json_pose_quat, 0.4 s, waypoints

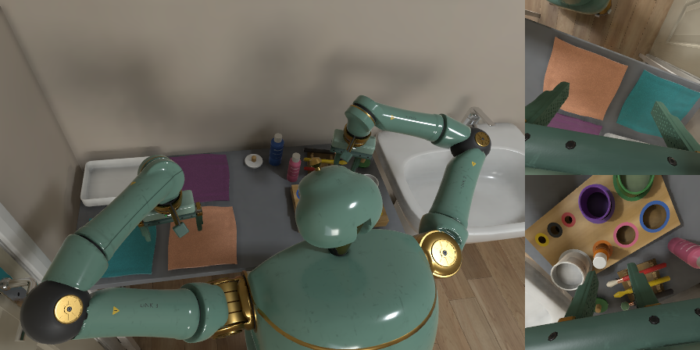R 475 -188 145, 0 0 -100, 47 88 0, 40. L 359 313 181, 0 0 -100, 0 100 0, 110. Base. Camera -128 279 996, 58 -21 -79, -27 -96 6
{"right": {"position": [0.475, -0.188, 0.145], "rotation": [0.001, 0.245, 0.970, 0.002], "gripper": 0.040}, "left": {"position": [0.359, 0.313, 0.181], "rotation": [0.001, -0.001, 1.000, 0.000], "gripper": 0.110}, "base": [0.000, 0.000, 0.000]}

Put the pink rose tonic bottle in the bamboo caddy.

{"right": {"position": [0.565, -0.083, 0.148], "rotation": [0.002, 0.245, 0.970, 0.000]}, "left": {"position": [0.360, 0.313, 0.181]}}
